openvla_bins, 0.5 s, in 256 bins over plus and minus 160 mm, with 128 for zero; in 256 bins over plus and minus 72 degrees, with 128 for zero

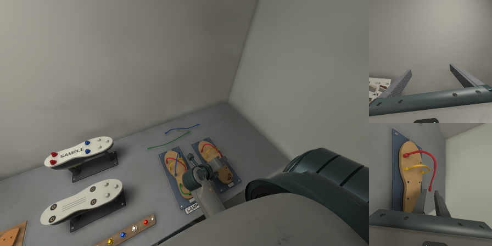R 195 193 723, 62 -5 79, 59 -63 -50, 25. L -625 141 204, -37 -65 67, 88 -47 4, 128. Base. Head -27 49. Camera 1603, 0 -66 -75

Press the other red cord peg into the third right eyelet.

130 127 131 128 129 128 51 128 128 128 128 128 128 255 128 128 128 128 128
